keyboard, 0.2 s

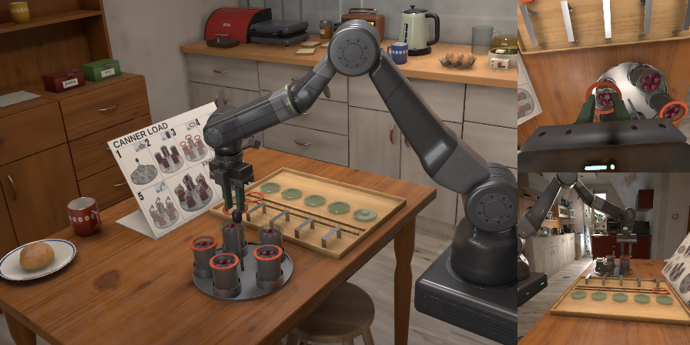R -111 648 1276, 1 100 0, 76 0 -65, 31. Base. Camera 1536, -3 40 92, 100 8 0

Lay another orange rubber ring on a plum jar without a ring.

> a8 f4 s17 z4
